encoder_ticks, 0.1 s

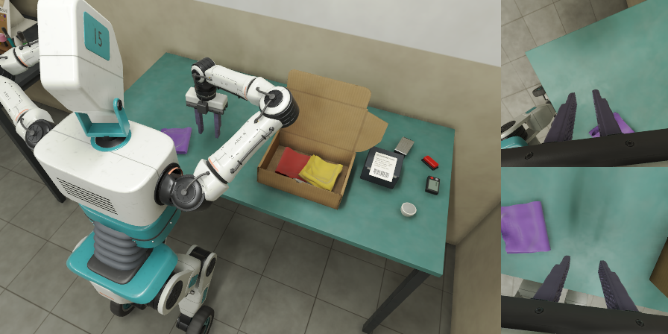R joints 123 29 -108 109 -62 80 -114, 391 -92 134, -1 2 -100, 11 -99 -3, 52. L joints 122 70 -98 116 110 -103 -55, 371 319 172, 3 -3 -100, 98 -22 3, 30. Torso joints 258. Base. Camera -360 -579 1018, 58 25 -77, 40 -91 1
3453,2381,815,3285,1348,2954,752,52,3436,2847,935,3368,3296,877,1423,30,258,0,0,2048

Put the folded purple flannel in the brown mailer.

3420,2306,823,3240,1335,2922,751,52,3444,2839,929,3351,3299,863,1505,30,258,0,0,2048
